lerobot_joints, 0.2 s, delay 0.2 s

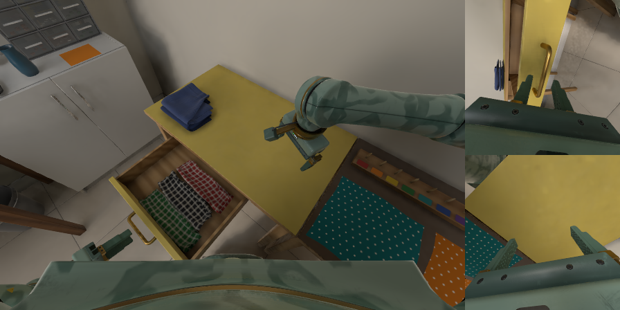R joints 84 44 -86 124 104 -113 0, 431 -172 893, 17 -6 -98, 88 45 12, 108. L joints 36 76 -121 101 50 67 -135, 225 331 707, 69 -59 -42, -31 29 -91, 39. Torso joints 286. Base. Head 0 58. Camera 156 0 1307, 53 0 -85, 0 -100 0
{"right_j1.pos": 84.1, "right_j2.pos": 43.8, "right_j3.pos": -85.9, "right_j4.pos": 123.8, "right_j5.pos": 104.2, "right_j6.pos": -113.2, "right_j7.pos": -0.3, "right_grip.pos": 98, "left_j1.pos": 35.8, "left_j2.pos": 76.4, "left_j3.pos": -120.6, "left_j4.pos": 101.2, "left_j5.pos": 49.7, "left_j6.pos": 66.9, "left_j7.pos": -134.8, "left_grip.pos": 35, "t1.pos": 285.9, "forward.pos": 0.0, "left.pos": 0.0, "turn_left.pos": 0.0, "pan.pos": -0.1, "tilt.pos": 57.9}

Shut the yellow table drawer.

{"right_j1.pos": 84.1, "right_j2.pos": 43.8, "right_j3.pos": -85.9, "right_j4.pos": 123.7, "right_j5.pos": 104.2, "right_j6.pos": -113.3, "right_j7.pos": -0.3, "right_grip.pos": 98, "left_j1.pos": 36.1, "left_j2.pos": 75.4, "left_j3.pos": -120.1, "left_j4.pos": 101.1, "left_j5.pos": 51.1, "left_j6.pos": 65.7, "left_j7.pos": -134.8, "left_grip.pos": 35, "t1.pos": 285.9, "forward.pos": 0.0, "left.pos": 0.0, "turn_left.pos": 0.0, "pan.pos": -0.1, "tilt.pos": 57.9}
